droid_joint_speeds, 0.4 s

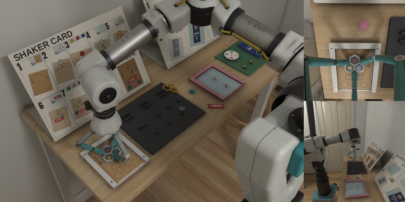R joints 110 -4 -111 85 -73 70 19, 434 195 -7, 0 1 -100, -44 -90 -1, 31, tips 0 -21 166, 19 11 168, -19 11 166. Torso joints 269. Camera -87 468 808, 54 -46 -71, -65 -76 0

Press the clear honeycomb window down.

[0.03, 0.01, 0.02, 0.02, 0.01, 0.02, 0.01, 0.70, 0.000, -0.029, 0.002, 0.024, 0.014, -0.002, -0.027, 0.016, 0.002, 0.000]
